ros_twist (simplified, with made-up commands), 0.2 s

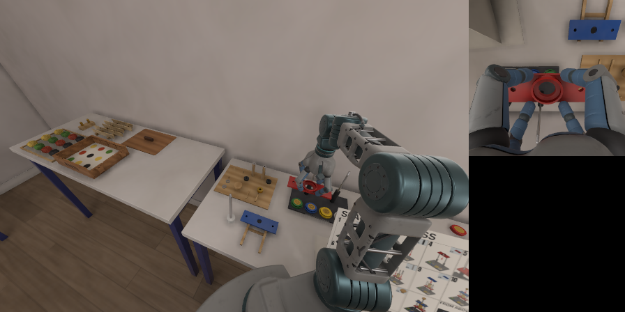R 316 -337 228, 0 0 -100, 100 -4 0, 69, tips 0 -44 158, 44 0 158, 0 44 158, -44 0 158. Base. Camera 17 128 761, 70 -32 -64, -41 -91 0

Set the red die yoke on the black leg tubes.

twist: {linear: {x: 0.029, y: -0.210, z: 0.098}, angular: {x: 0.00, y: 0.00, z: 0.00}}
gripper: {position: 0.054}
thumb: {thumb_x: 0.000, thumb_y: 0.000, thumb_z: 0.000}
index: {index_x: 0.000, index_y: 0.000, index_z: 0.000}
middle: {middle_x: 0.000, middle_y: 0.000, middle_z: 0.000}
ring: {ring_x: 0.000, ring_y: 0.000, ring_z: 0.000}
cmd_vel: {linear: {x: 0.000, y: 0.000}, angular: {z: 0.00}}
